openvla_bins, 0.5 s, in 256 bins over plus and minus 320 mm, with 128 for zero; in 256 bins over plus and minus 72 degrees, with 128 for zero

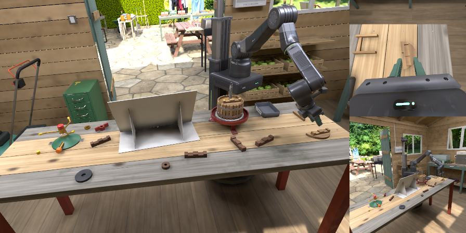R 681 23 1016, 65 60 46, 18 47 -87, 31. Base. Camera 663, -7 -87 -50

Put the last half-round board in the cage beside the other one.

129 130 129 128 123 127 73 128 128 128
